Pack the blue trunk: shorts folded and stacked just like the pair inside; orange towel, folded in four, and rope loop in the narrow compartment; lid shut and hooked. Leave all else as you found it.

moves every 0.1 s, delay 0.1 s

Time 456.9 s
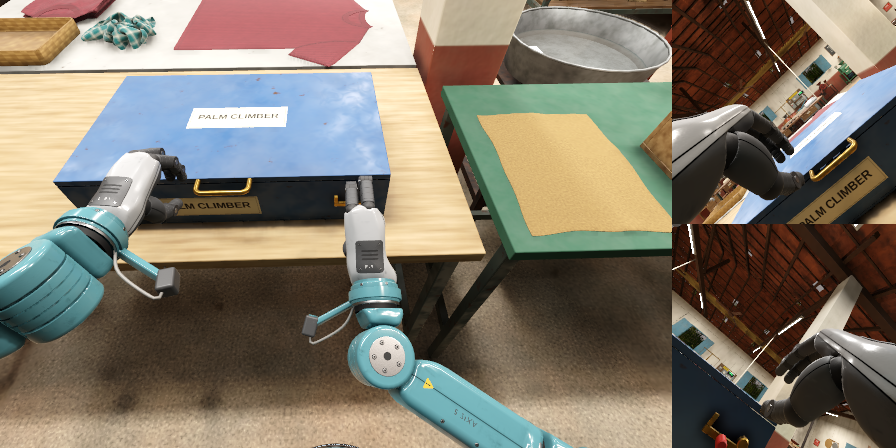C552 R507597335498538593499407538036t515522624i521572626m504572625e570612243 L441589335503578563497563422024t515473624i522434625m504434625e376578249 E500552

R500522499e494524491 L500531503498500500500e500523504
R500520500e494524492 L500529503498500500500e500522504
R500521500e495523493 L500529503498500500500e500523504
R500520500e495523494 L500529503498500500500e500523505
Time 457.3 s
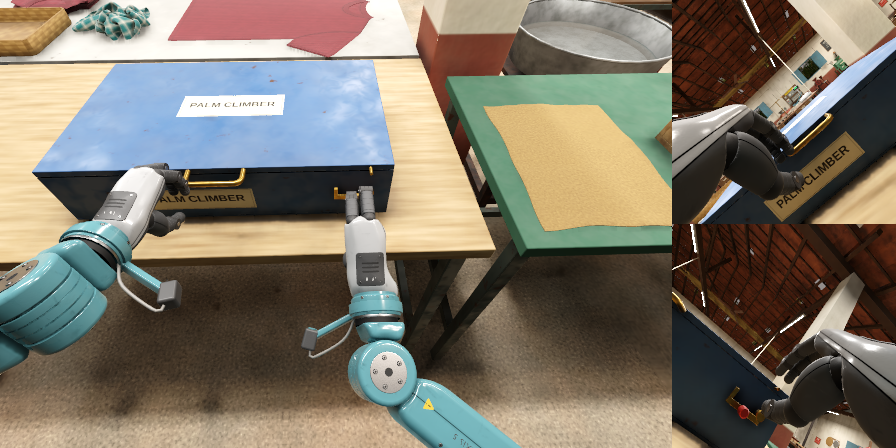C552 R507598331498539592499408539036t515522624i521572626m504572625e567613235 L441594333503580560497560420024t515473624i522434625m504434625e376579246 E500552

R500518500501500500500e494523493 L500529503497500500500e500522506
R500514500e493523493 L500523502e499520507
R500507499e494515494 L500512501e499513505
Re496506496
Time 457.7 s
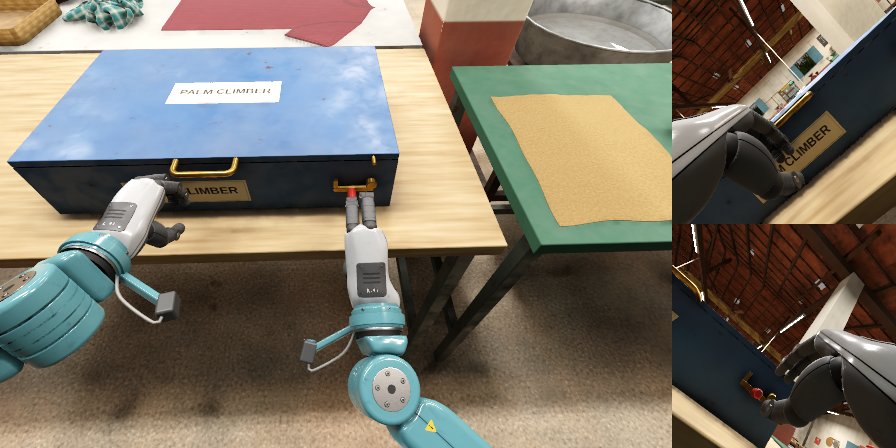C552 R507596326498538593499407538036t515522624i521572626m504572625e565614228 L441595329503582557497557418024t515473624i522434625m504434625e376579244 E500552

L500500500
hold
hold
hold
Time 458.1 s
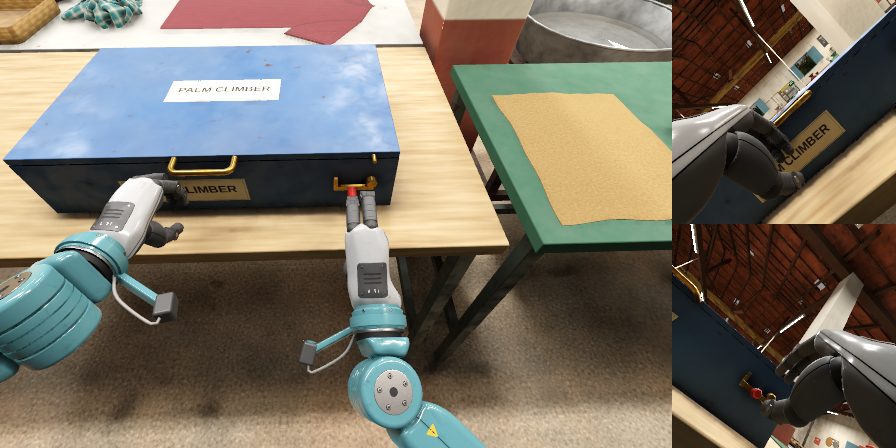C552 R507595326498538593499407538036t515522624i521572626m504572625e564615226 L441595329503582557497557418024t515473624i522434625m504434625e376580244 E500552

R500501502501500500500t500503500i500497500m500497500
R499502504t500507499i500495499m500498500
R498504506502500500500t500502500i500497500
R498505508502500500500t500506499i500495499m500498499
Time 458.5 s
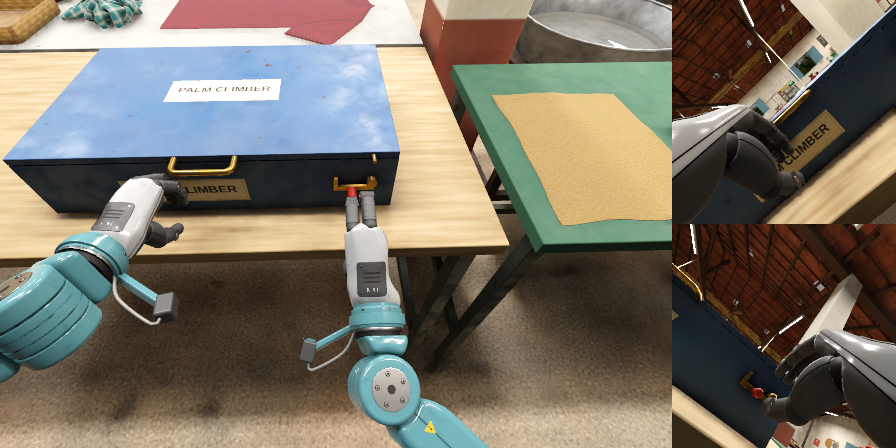C552 R507595327498537593499407537029t516526624i521569625m504570625e564615227 L441595329503582557497557418024t515473624i522434625m504434625e376580244 E500552

R498505511503500500500t501512497i500492498m500495499
R499505513503500500500t500499500i500501500m500499500
R499505513503500500500
R499504513502500500500
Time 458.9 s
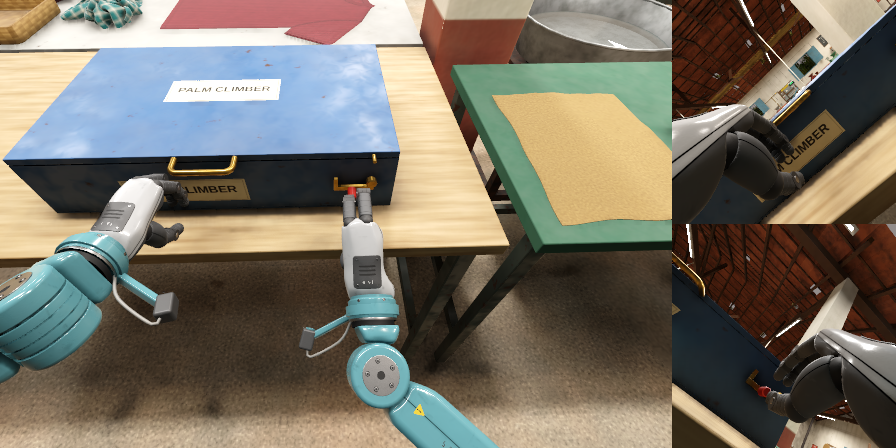C552 R506597332498533595499405533021t516530623i521565625m504567625e564615232 L441595329503582557497557418024t515473624i522434625m504434625e376580244 E500552

R498503513
R499502513
R499502512
R499501511
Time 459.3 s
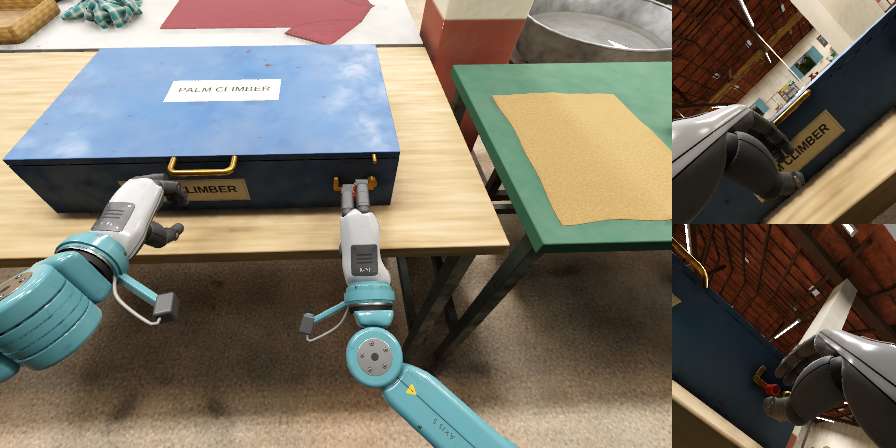C552 R506598337499531595499405531028t515525624i521568625m504568625e563615236 L441595329503582557497557418024t515473624i522434625m504434625e376580244 E500552

R499500508
R500501505
R500500503
hold
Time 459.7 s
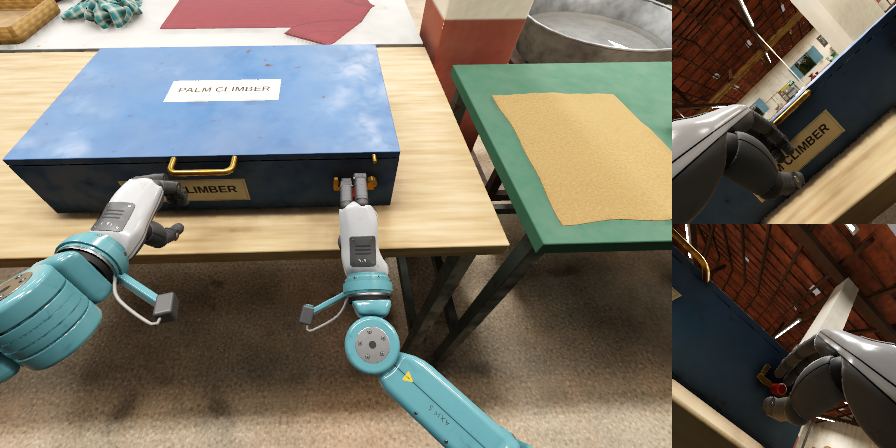C552 R505599340498531595499405531028t515525624i521568625m504568625e562614239 L441595329503582557497557418024t515473624i522434625m504434625e376580244 E500552

R500500500
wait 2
Rt500503500i500496500m500496500
hold
Ri500496500m500496500
Rt500503500i500496500m500496500
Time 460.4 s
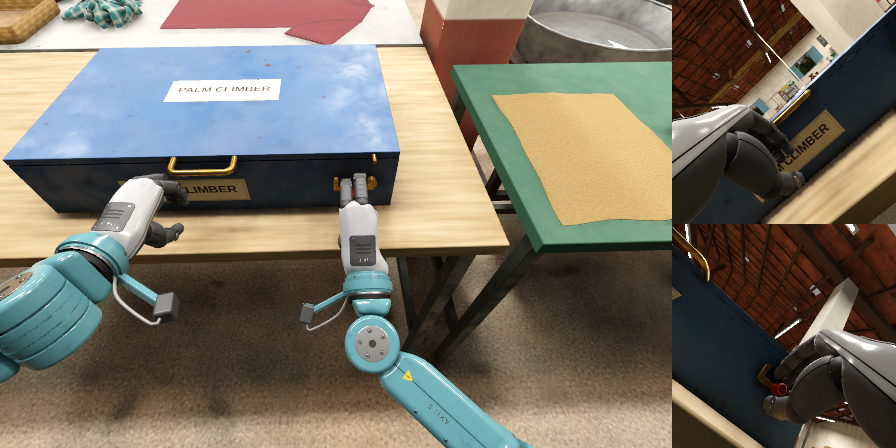C552 R505599340498531595499405531022t516528624i521565625m504565625e562614239 L441595329503582557497557418024t515473624i522434625m504434625e376580244 E500552

Ri500496500m500496500
Rt500503500i500495500m500496500
Rt499503500i500495500m500496500
Ri500495500m500496500
